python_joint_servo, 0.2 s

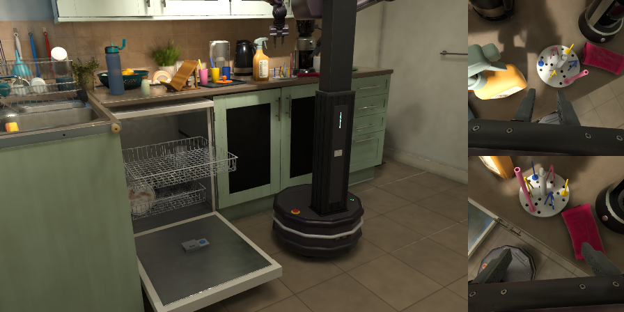R joints 61 79 -91 127 -37 -18 77, 402 -196 1060, 35 36 -86, 72 -70 0, 110. L joints 93 33 -106 121 -62 -30 152, 450 36 1126, 43 -19 -88, -37 -93 3, 32. Torso joints 941. Base. Camera -1645 1081 1219, 89 -31 -33, -34 -94 -3
right.servo_j([1.062, 1.374, -1.588, 2.222, -0.643, -0.317, 1.349])
right.gripper.move(0.110)
left.servo_j([1.629, 0.573, -1.847, 2.108, -1.086, -0.515, 2.646])
left.gripper.move(0.032)
torso.move(0.941)
base.move(0.000, 0.000, 0.000)

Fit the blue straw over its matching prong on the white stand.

right.servo_j([1.061, 1.376, -1.589, 2.220, -0.640, -0.316, 1.346])
left.servo_j([1.647, 0.736, -1.857, 2.186, -1.107, -0.481, 2.646])
